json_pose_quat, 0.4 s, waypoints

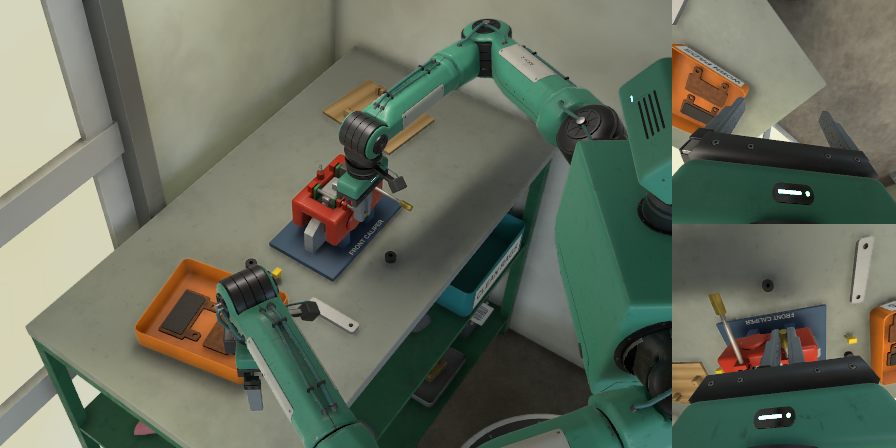R 461 -366 136, -1 0 -100, 61 80 0, 11. L 653 46 202, 0 0 -100, 0 100 0, 110. Base. Camera 545 810 1415, -2 -67 -74, -100 3 0
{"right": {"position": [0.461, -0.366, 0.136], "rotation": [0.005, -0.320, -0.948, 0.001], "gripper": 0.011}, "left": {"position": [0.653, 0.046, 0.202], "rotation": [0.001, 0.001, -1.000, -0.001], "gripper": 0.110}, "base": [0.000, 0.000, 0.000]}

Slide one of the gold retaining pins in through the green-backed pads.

{"right": {"position": [0.476, -0.376, 0.137], "rotation": [0.004, -0.320, -0.948, 0.001], "gripper": 0.000}, "left": {"rotation": [0.001, 0.001, -1.000, 0.000]}}
